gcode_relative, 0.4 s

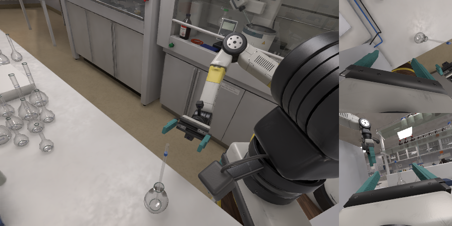R 610 -27 242, 53 77 37, 82 -57 0, 110. L 592 237 328, 0 0 -100, 0 -100 0, 110. Camera 741 335 647, -16 -75 -64, -99 9 14

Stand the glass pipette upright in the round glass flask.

M2
